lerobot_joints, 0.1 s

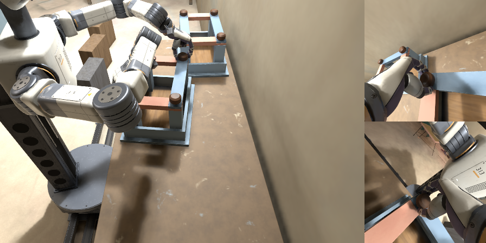R joints 107 41 -95 113 138 -106 -111, 347 -165 218, 0 0 -100, -99 -14 0, 41, tips 15 19 125, 24 75 126, 6 75 126, -10 40 66, -22 39 60. L joints 93 23 -80 94 57 -94 77, 612 48 218, 0 0 -100, -98 -17 0, 40, tips 15 -19 124, 23 -75 126, 6 -74 125, -10 -40 64, -21 -40 57. Torso joints 549. Camera 380 -898 821, 16 67 -73, 97 -24 -1
{"right_j1.pos": 106.8, "right_j2.pos": 41.0, "right_j3.pos": -95.2, "right_j4.pos": 113.0, "right_j5.pos": 138.1, "right_j6.pos": -106.0, "right_j7.pos": -111.5, "right_grip.pos": 43, "right_thumb_x.pos": 14.5, "right_thumb_y.pos": 18.7, "right_thumb_z.pos": 124.7, "right_index_x.pos": 24.0, "right_index_y.pos": 74.8, "right_index_z.pos": 125.7, "right_middle_x.pos": 6.4, "right_middle_y.pos": 74.9, "right_middle_z.pos": 126.0, "right_ring_x.pos": -9.7, "right_ring_y.pos": 39.8, "right_ring_z.pos": 65.7, "right_little_x.pos": -21.5, "right_little_y.pos": 38.8, "right_little_z.pos": 60.1, "left_j1.pos": 93.2, "left_j2.pos": 22.6, "left_j3.pos": -80.0, "left_j4.pos": 94.0, "left_j5.pos": 57.1, "left_j6.pos": -94.0, "left_j7.pos": 77.2, "left_grip.pos": 42, "left_thumb_x.pos": 15.5, "left_thumb_y.pos": -19.3, "left_thumb_z.pos": 124.5, "left_index_x.pos": 23.3, "left_index_y.pos": -74.6, "left_index_z.pos": 125.6, "left_middle_x.pos": 5.7, "left_middle_y.pos": -73.9, "left_middle_z.pos": 125.3, "left_ring_x.pos": -9.8, "left_ring_y.pos": -40.0, "left_ring_z.pos": 63.9, "left_little_x.pos": -21.1, "left_little_y.pos": -39.5, "left_little_z.pos": 57.5, "t1.pos": 549.2}

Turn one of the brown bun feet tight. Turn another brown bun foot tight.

{"right_j1.pos": 107.5, "right_j2.pos": 45.0, "right_j3.pos": -96.4, "right_j4.pos": 113.3, "right_j5.pos": 139.9, "right_j6.pos": -100.0, "right_j7.pos": -102.4, "right_grip.pos": 27, "right_thumb_x.pos": 15.5, "right_thumb_y.pos": 26.7, "right_thumb_z.pos": 122.7, "right_index_x.pos": 23.0, "right_index_y.pos": 71.8, "right_index_z.pos": 124.7, "right_middle_x.pos": 6.4, "right_middle_y.pos": 71.9, "right_middle_z.pos": 124.0, "right_ring_x.pos": -9.7, "right_ring_y.pos": 40.8, "right_ring_z.pos": 64.7, "right_little_x.pos": -21.5, "right_little_y.pos": 38.8, "right_little_z.pos": 58.1, "left_j1.pos": 92.0, "left_j2.pos": 26.3, "left_j3.pos": -78.5, "left_j4.pos": 95.8, "left_j5.pos": 59.7, "left_j6.pos": -85.6, "left_j7.pos": 63.2, "left_grip.pos": 25, "left_thumb_x.pos": 15.5, "left_thumb_y.pos": -31.3, "left_thumb_z.pos": 122.5, "left_index_x.pos": 23.3, "left_index_y.pos": -67.6, "left_index_z.pos": 124.6, "left_middle_x.pos": 5.7, "left_middle_y.pos": -66.9, "left_middle_z.pos": 124.3, "left_ring_x.pos": -9.8, "left_ring_y.pos": -40.0, "left_ring_z.pos": 60.8, "left_little_x.pos": -20.3, "left_little_y.pos": -39.5, "left_little_z.pos": 55.6, "t1.pos": 549.4}
